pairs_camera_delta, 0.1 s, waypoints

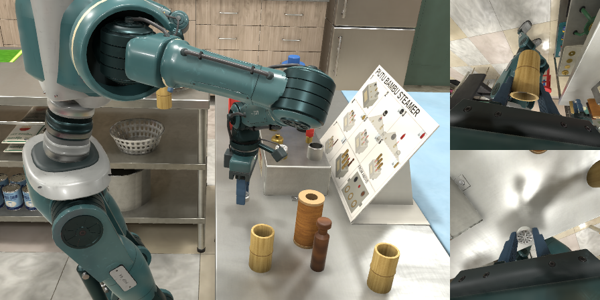R 42 108 1126, -2 88 47, -23 45 -86, 31. L -193 -195 1450, -24 97 -7, 92 20 -33, 47. Base. Camera 676, 3 -88 -47

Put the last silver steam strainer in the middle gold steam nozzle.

R: position x=+21 y=-79 z=+20 rotation rx=-0.3 ry=+0.0 rz=-0.1 grip=-13 | L: position x=+0 y=+0 z=+0 rotation rx=+0.1 ry=-0.2 rz=-0.3 grip=-14 | base forward=+0 left=+0 turn_left=+0.0
